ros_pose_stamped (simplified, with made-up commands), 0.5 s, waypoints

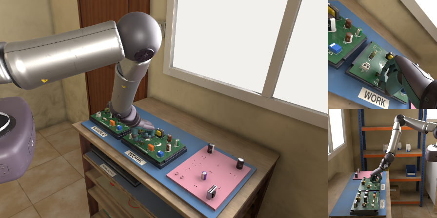R 518 199 852, 0 0 -100, 95 33 0, 0, tips 18 40 106, 20 51 108, 7 44 73, -9 41 65, -21 39 59. Camera 215 -527 1407, 43 78 -45, 89 -46 6
pose: {position: {x: 0.5184, y: 0.1987, z: 0.8519}, orientation: {x: 0.581, y: 0.814, z: 0.000, w: 0.001}}
gripper: {position: 0.0000}
thumb: {thumb_x: 0.0178, thumb_y: 0.0397, thumb_z: 0.1061}
index: {index_x: 0.0197, index_y: 0.0509, index_z: 0.1076}
middle: {middle_x: 0.0067, middle_y: 0.0439, middle_z: 0.0728}
ring: {ring_x: -0.0095, ring_y: 0.0406, ring_z: 0.0648}
little: {little_x: -0.0213, little_y: 0.0393, little_z: 0.0588}

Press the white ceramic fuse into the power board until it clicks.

pose: {position: {x: 0.5184, y: 0.1984, z: 0.8338}, orientation: {x: 0.581, y: 0.814, z: 0.000, w: 0.001}}
thumb: {thumb_x: 0.0226, thumb_y: 0.0674, thumb_z: 0.0835}
index: {index_x: 0.0258, index_y: 0.0260, index_z: 0.0848}
middle: {middle_x: 0.0067, middle_y: 0.0440, middle_z: 0.0671}
ring: {ring_x: -0.0099, ring_y: 0.0406, ring_z: 0.0591}
little: {little_x: -0.0205, little_y: 0.0405, little_z: 0.0545}
